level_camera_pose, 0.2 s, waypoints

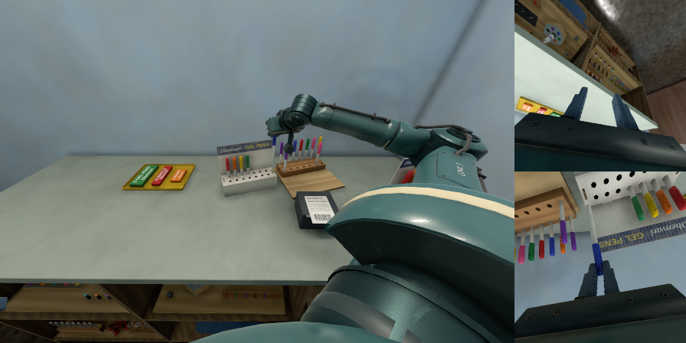R 65 257 599, -24 62 74, -96 -1 -29, 12. L -468 355 90, -22 90 37, -86 0 -50, 46. Base. Head -40 36. Camera 493, 0 58 81, 100 0 0
R516564400476562574404499471012 L383589273478590537414500450046 B500500500 E500500

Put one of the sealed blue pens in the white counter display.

R506566399476562575404499470009
